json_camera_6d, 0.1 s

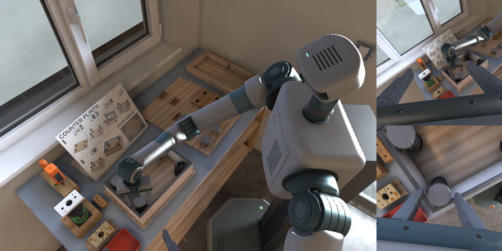R -205 317 1119, 0 62 78, 98 -15 12, 72. L -118 281 618, -41 -39 83, 91 -14 38, 128. Base. Camera 1205, 0 -62 -78
{"right": {"position": [-0.205, 0.317, 1.119], "rotation": [-0.190, -0.769, 0.610, 0.982, -0.148, 0.120], "gripper": 0.072}, "left": {"position": [-0.118, 0.281, 0.618], "rotation": [0.028, -0.911, -0.411, 0.912, -0.144, 0.383], "gripper": 0.128}, "base": [0.000, 0.000, 0.000]}

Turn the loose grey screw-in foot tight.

{"right": {"position": [-0.204, 0.317, 1.120], "rotation": [-0.656, -0.595, 0.465, 0.755, -0.509, 0.414], "gripper": 0.072}, "left": {"position": [-0.118, 0.281, 0.618], "rotation": [0.029, -0.912, -0.410, 0.912, -0.143, 0.384], "gripper": 0.128}, "base": [0.000, 0.000, 0.000]}
